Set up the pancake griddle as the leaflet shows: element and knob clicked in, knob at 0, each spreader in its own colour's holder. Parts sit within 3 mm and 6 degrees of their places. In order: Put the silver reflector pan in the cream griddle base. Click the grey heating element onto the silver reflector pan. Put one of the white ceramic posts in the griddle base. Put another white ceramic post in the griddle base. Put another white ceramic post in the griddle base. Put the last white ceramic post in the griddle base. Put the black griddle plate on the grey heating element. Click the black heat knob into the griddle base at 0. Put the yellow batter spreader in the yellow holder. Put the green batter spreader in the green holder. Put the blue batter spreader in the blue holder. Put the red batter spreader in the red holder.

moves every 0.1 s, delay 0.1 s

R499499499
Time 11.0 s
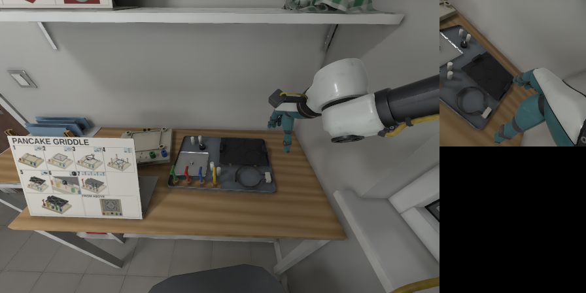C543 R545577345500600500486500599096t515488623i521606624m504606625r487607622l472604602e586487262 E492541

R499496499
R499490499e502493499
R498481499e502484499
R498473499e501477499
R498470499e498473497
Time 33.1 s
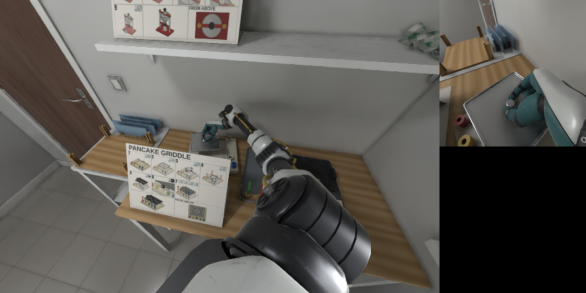C546 R480647407447574459439500579004t516532624i516558625m507545563r490543556l478542551e545600332 E451546

R525517503501510500500
R519520502501508500500
R508519500
R499515498
R496508498500499499500
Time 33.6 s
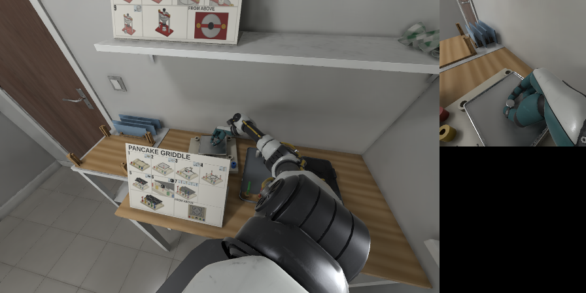C546 R490657409441574467451500587004t516532624i516558625m507545563r490543556l478542551e550601329 E451546

hold
hold
hold
hold
hold
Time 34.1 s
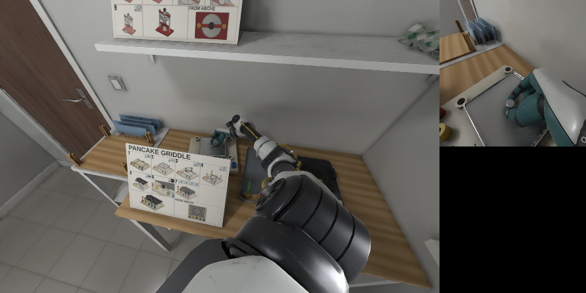C546 R489660409442574466450500587004t516532624i516558625m507545563r490543556l478542551e548602329 E451546

R500499498500500501500
R499500498501499502500
R499502497
R500502498501499501500
R500502498
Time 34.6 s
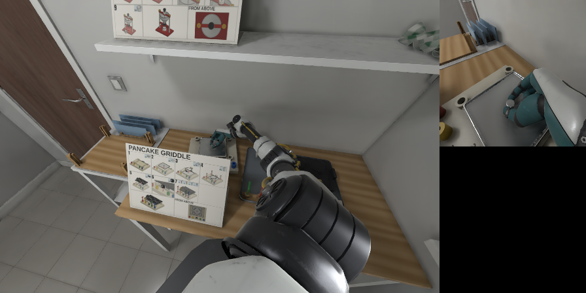C546 R489661409441574466449499586004t516532624i516558625m507545563r490543556l478542551e547602329 E451546

R500502498
R500502498
R500502498
R500502498
R499502498
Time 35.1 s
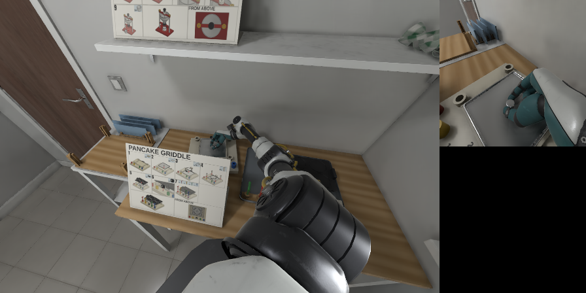C546 R489663409441573466449498586004t516532624i516558625m507545563r490543556l478542551e544602330 E451546

R500501498
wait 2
Rt501512496i502487495
Rt500504499i501496499
Rt500499500i500501500
Rt500497500i500503500
Rt500495500i499505500
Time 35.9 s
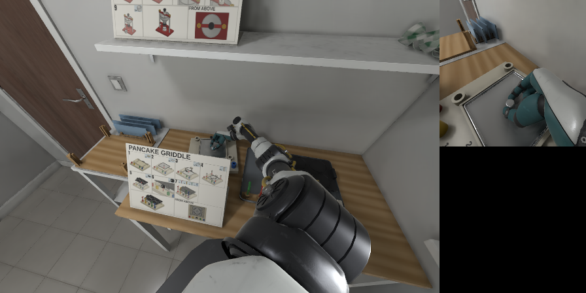C546 R489664409441573466449498586006t516531624i516560626m507545563r490543556l478542551e543602330 E451546

Rt499488500i499513499m500499505r500500503l501498502
R499498498t498487500i499513499m500499504r500499504l500499503
Rt498489500i500512499m500499507r500498507l500498506
R500497499t498493500i500502500m500500506
R506490501t498495500i500498501m500500506r500501503l500500503
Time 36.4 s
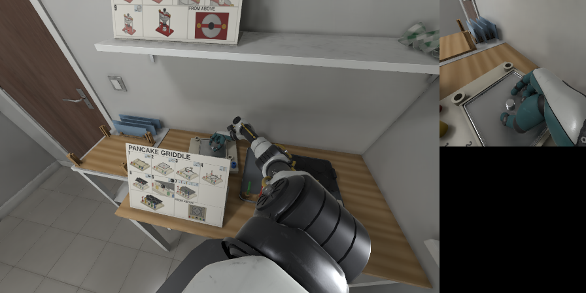C546 R489664409441573466449498586026t516519624i515575624m507544569r490541562l478540556e543602330 E451546

R512482505t498497500i500496501r500500502l501500502
R519474508499501499500t499504500m500500502r500500502
R522470509498502497500t500507501
R518477505495504493500r500499501l500500501
R511486500492507488500
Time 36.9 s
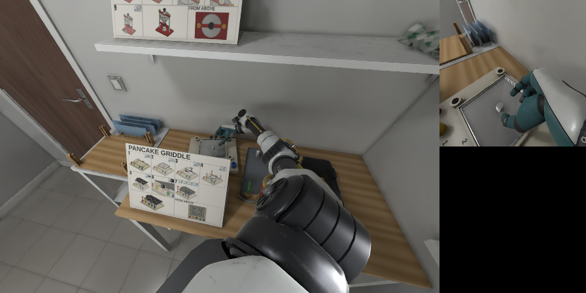C546 R497655413443574466450502587023t514520624i515572626m507544574r490541565l479539559e548598332 E451546

R508491497491510485500
R510489497492513484500
R511489496493515484500
R510490495493516484500
R509491493495517484500
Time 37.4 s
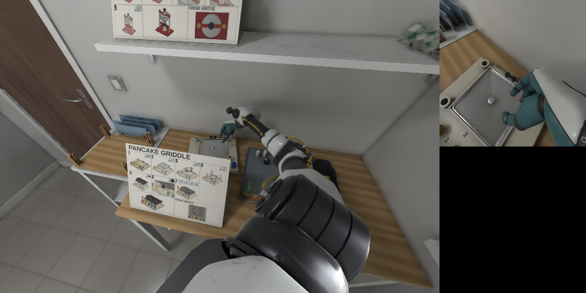C546 R503651412456583465473525593021t515522625i515572626m507544574r490540566l478539560e556596329 E451546

R509492492497519484500
R509493490499520484500
R509493490501521484500
R509494490503521485500
R508495490504519487500
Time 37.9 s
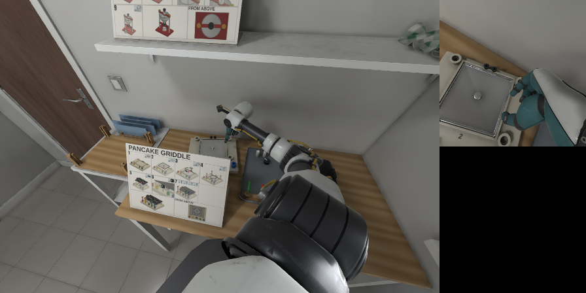C546 R508648409470592476514529595021t515522625i515572626m507544574r490540566l478539560e561597326 E451546

R506496490504517489500
R505496491505514491500
R504496492504511493500
R504497493503508494500
R502498496502505497500
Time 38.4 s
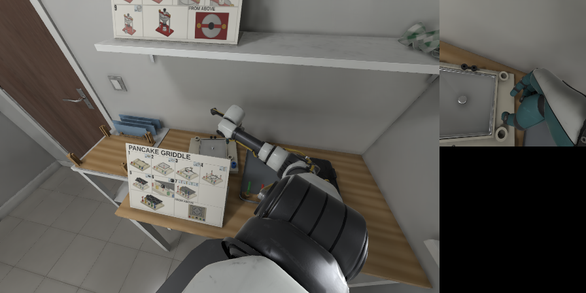C546 R512647405482598490542517589021t515522625i515572626m507544574r490540566l478539560e560603322 E451546

hold
hold
R499498499
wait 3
B497498497
B493494491
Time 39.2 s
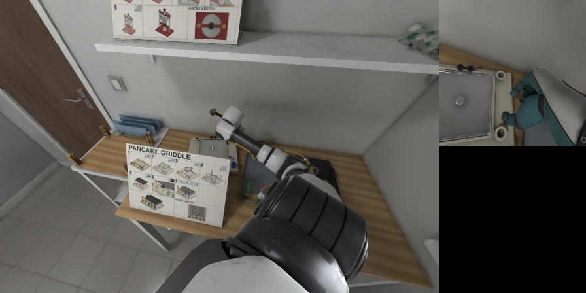C546 R513647405483598492544515588021t515522625i515572626m507544574r490540566l478539560e559604322 E451546

B487490485
B482486480
B477482474
B473479469
B469477466
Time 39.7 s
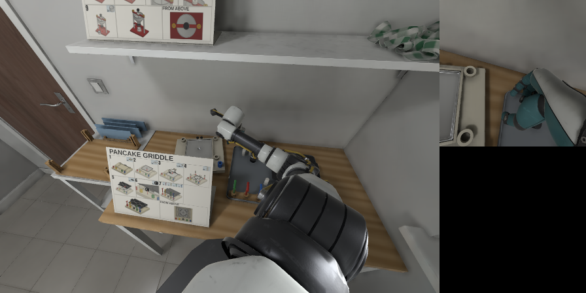C546 R513647405483598491544515588021t515522625i515572626m507544574r490540566l478539560e557604322 E451546

B468476464
B466475461
B466475460
B466475462
B467475463
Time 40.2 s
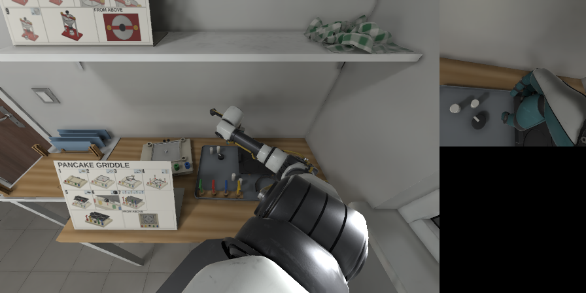C546 R513647405483598492544515588021t515522625i515572626m507544574r490540566l478539560e555604322 E451546

B470477466
B473479469
B477482473
B481486478
B486490485
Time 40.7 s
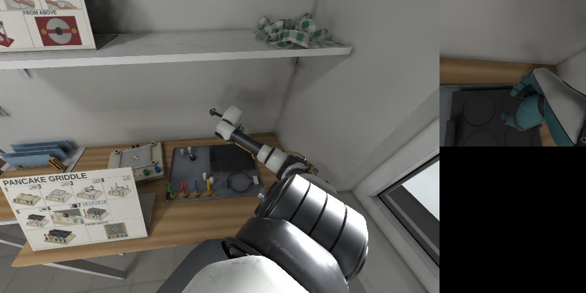C546 R512647405483598492544515588021t515522625i515572626m507544574r490540566l478539560e556604322 E451546

B492494491
hold
hold
R499499493502503499500
R504500485505507498500
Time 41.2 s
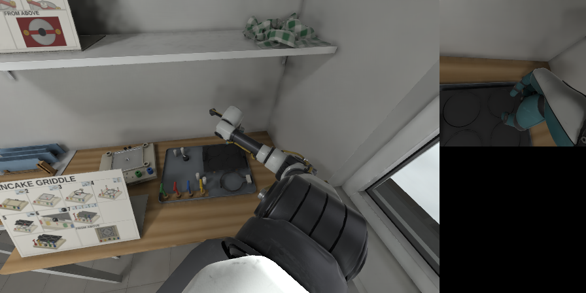C546 R512646405483598492545515588021t515522625i515572626m507544574r490540566l478539560e558605322 E451546

R508500476508510497500
R510500470510512497500
R511500462512515498500
R512500456514517499500
R514501451515519501500
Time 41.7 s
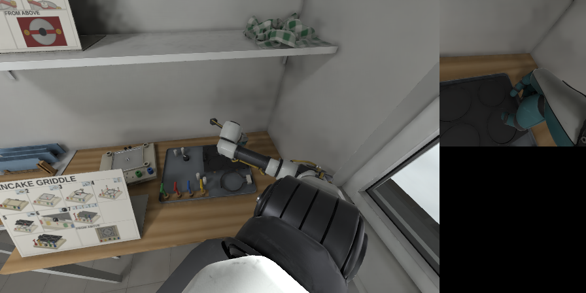C546 R517647391487598512563499578021t515522625i515572626m507544574r490540566l478539560e567605314 E451546

R516501449515519503500
R517502449515520505500
R517502449514520507500
R517503450513520508500
R518504450513520509500
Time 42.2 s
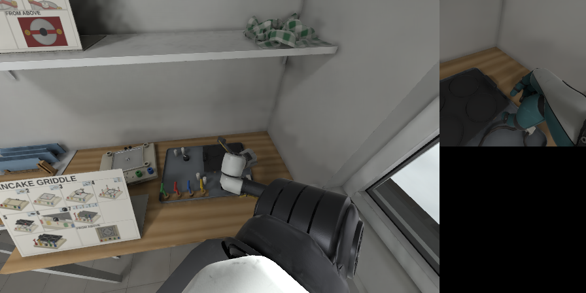C546 R526648368489590541585488551021t515522625i515572626m507544574r490540566l478539560e576612293 E451546

R517506453513519510500
R516508457512518510500
R514511465510517510500
R511514475509515508500
R506519492506510506500
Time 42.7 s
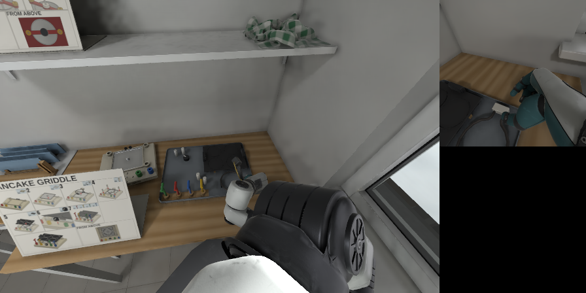C545 R535651348491578562598497519021t515522625i515572626m507544574r490540566l478539560e575618265 E451546

R501521505503505503500
R499514508501502501500
R498505504
hold
hold
